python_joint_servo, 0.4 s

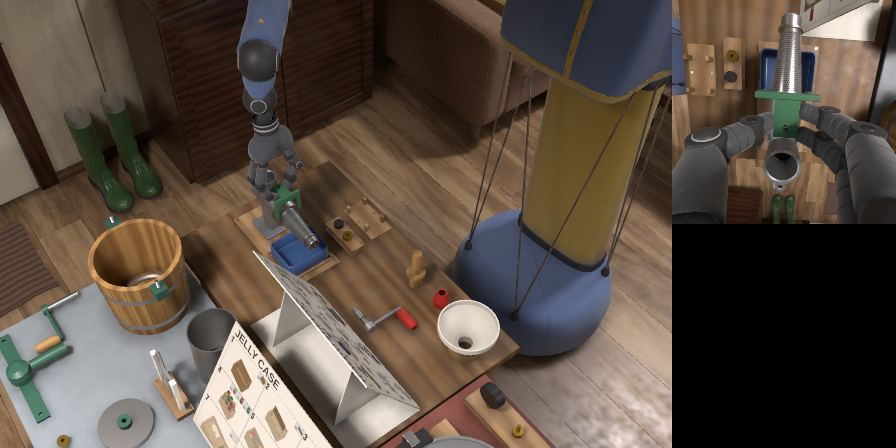R joints 94 40 -106 88 -70 9 144, 849 -257 221, 0 14 -99, 100 -9 -1, 23, tips 0 -21 177, 15 24 178, -15 24 178. Torso joints 810. Base. Camera 1586 859 1621, -41 -51 -76, -75 66 -3
arm.servo_j([1.643, 0.702, -1.854, 1.537, -1.230, 0.152, 2.507])
arm.gripper.move(0.023)
arm.move_thumb(0.000, -0.021, 0.177)
arm.move_index(0.015, 0.024, 0.178)
arm.move_middle(-0.015, 0.024, 0.178)
torso.move(0.810)
base.move(0.000, 0.000, 0.000)

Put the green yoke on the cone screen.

arm.servo_j([1.629, 0.704, -1.855, 1.531, -1.219, 0.143, 2.500])
arm.gripper.move(0.008)
arm.move_thumb(0.000, -0.006, 0.171)
arm.move_index(0.015, 0.012, 0.174)
arm.move_middle(-0.015, 0.011, 0.173)
